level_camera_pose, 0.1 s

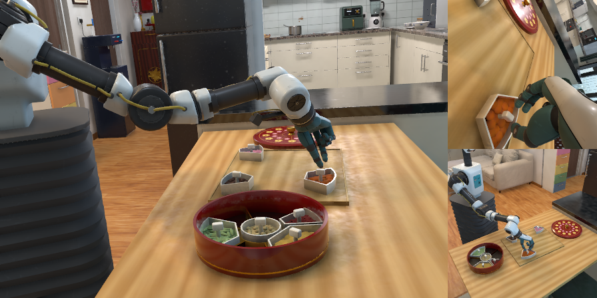R 215 367 1071, 33 94 -10, 30 0 95, 24, tips 15 27 124, 24 67 125, 6 66 125, -10 40 66, -22 39 60. Base. Camera 1215, -2 28 96, 100 8 0
R554592518533594490530500595024t500500500i500500500m500500500r500500500l500500500 B500500500

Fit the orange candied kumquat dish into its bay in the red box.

R554592518533594490531500595024
